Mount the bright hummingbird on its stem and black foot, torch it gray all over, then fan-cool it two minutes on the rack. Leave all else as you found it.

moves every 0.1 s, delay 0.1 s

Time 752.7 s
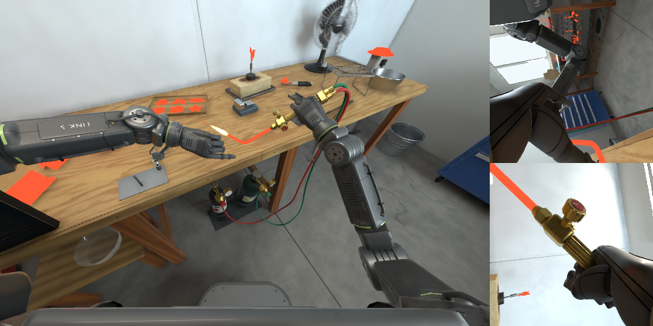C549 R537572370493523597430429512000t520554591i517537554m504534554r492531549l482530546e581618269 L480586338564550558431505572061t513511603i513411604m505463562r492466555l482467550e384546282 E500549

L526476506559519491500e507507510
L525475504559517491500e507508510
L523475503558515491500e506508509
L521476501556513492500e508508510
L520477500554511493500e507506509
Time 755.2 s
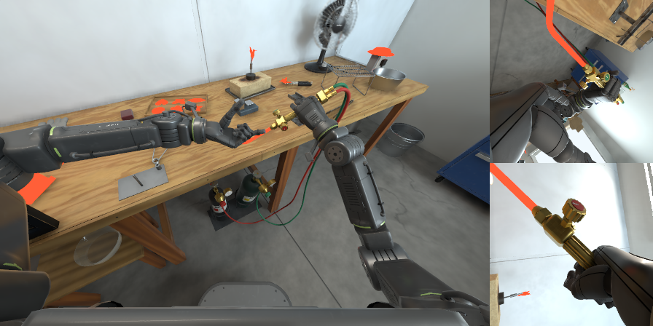C549 R537572370493523597430429512000t520554591i517537554m504534554r492531549l482530546e581618269 L501561337583445506445417498061t513511603i513411604m505463562r492466555l482467550e391553291 E500549

hold
hold
hold
hold
hold
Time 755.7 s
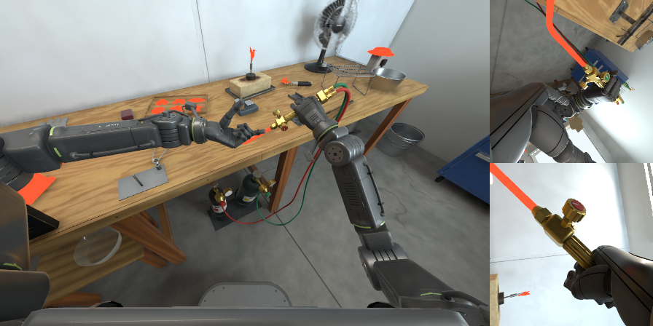C549 R537572370493523597430429512000t520554591i517537554m504534554r492531549l482530546e581618269 L501561337583445506445417498061t513511603i513411604m505463562r492466555l482467550e391553291 E500549

hold
hold
hold
hold
hold
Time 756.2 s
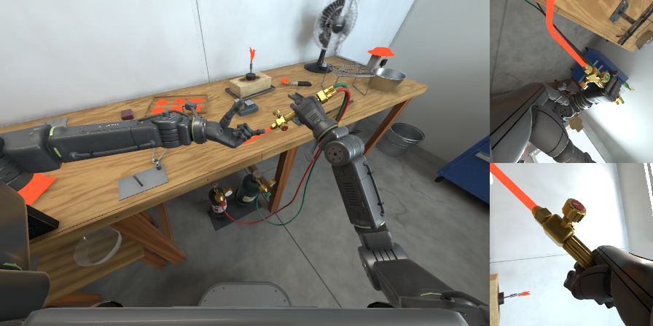C549 R537572370493523597430429512000t520554591i517537554m504534554r492531549l482530546e581618269 L501561337583445506445417498061t513511603i513411604m505463562r492466555l482467550e391553291 E500549

hold
hold
hold
hold
hold
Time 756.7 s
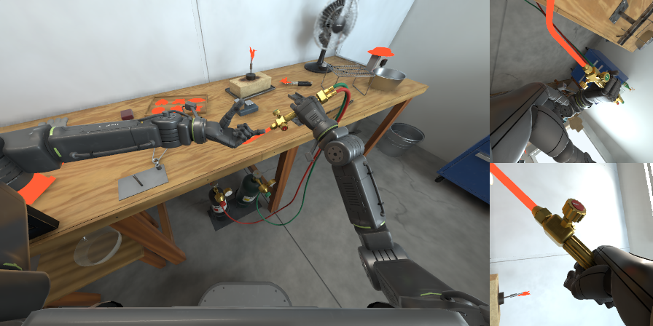C549 R537572370493523597430429512000t520554591i517537554m504534554r492531549l482530546e581618269 L501561337583445506445417498061t513511603i513411604m505463562r492466555l482467550e391553291 E500549

hold
hold
L503502501t500493502i500507502
L506505502t500489499i499513496
L510509505499501501500t500486494i500516490
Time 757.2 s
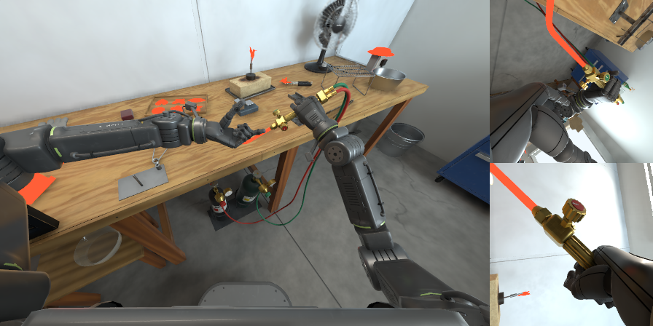C549 R537572370493523597430429512000t520554591i517537554m504534554r492531549l482530546e581618269 L501561338583445506445417498056t513507604i513415605m505463562r492466555l482467550e391553291 E500549

L514512506t500487488i500512487
L516514508499502501500t500490488i501509491
L518515509499502501500t501489492i501509496
L518516510499502502500t500497499i500501499
L519517509t500489497i501510497m500500498r500500498l500500498
